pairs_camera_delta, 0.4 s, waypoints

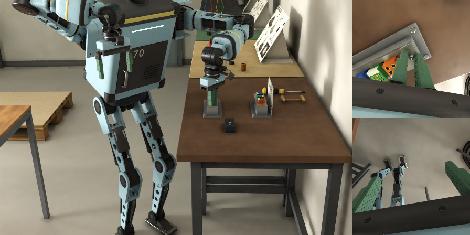R -220 -166 1601, 4 92 40, -77 28 -57, 110. L 157 -64 1885, 4 91 41, -71 31 -64, 13. Base. Camera 758, -3 -92 -40

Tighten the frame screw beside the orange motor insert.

R: position x=+0 y=+1 z=+0 rotation rx=+0.0 ry=+0.0 rz=+0.1 | L: position x=+0 y=+0 z=+0 rotation rx=-1.9 ry=-49.6 rz=-22.2 | base forward=+0 left=+0 turn_left=+0.0
